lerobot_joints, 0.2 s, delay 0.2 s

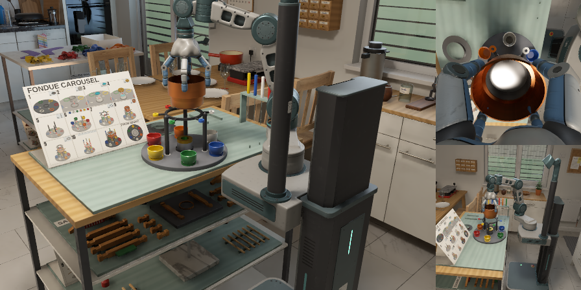R joints 46 -84 8 77 -1 96 -100, 455 97 290, 0 0 -100, -74 67 0, 129, tips 0 -74 157, 75 0 158, 0 75 158, -75 0 158. Torso joints 587. Base. Camera -762 990 673, 70 -60 -39, -65 -76 1
{"j1.pos": 46.0, "j2.pos": -83.6, "j3.pos": 7.9, "j4.pos": 76.7, "j5.pos": -0.6, "j6.pos": 95.7, "j7.pos": -99.8, "grip.pos": 81, "thumb_x.pos": 0.0, "thumb_y.pos": -73.8, "thumb_z.pos": 157.2, "index_x.pos": 75.2, "index_y.pos": 0.0, "index_z.pos": 157.7, "middle_x.pos": 0.0, "middle_y.pos": 74.6, "middle_z.pos": 157.8, "ring_x.pos": -75.0, "ring_y.pos": 0.0, "ring_z.pos": 157.9, "t1.pos": 587.3, "forward.pos": 0.0, "left.pos": 0.0, "turn_left.pos": 0.0}

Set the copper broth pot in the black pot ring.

{"j1.pos": 45.3, "j2.pos": -85.1, "j3.pos": 8.8, "j4.pos": 78.3, "j5.pos": 1.9, "j6.pos": 92.8, "j7.pos": -100.3, "grip.pos": 71, "thumb_x.pos": 0.0, "thumb_y.pos": -48.0, "thumb_z.pos": 157.2, "index_x.pos": 36.0, "index_y.pos": 0.0, "index_z.pos": 155.7, "middle_x.pos": 0.0, "middle_y.pos": 35.7, "middle_z.pos": 155.8, "ring_x.pos": -35.8, "ring_y.pos": 0.0, "ring_z.pos": 155.8, "t1.pos": 587.5, "forward.pos": 0.0, "left.pos": 0.0, "turn_left.pos": 0.0}
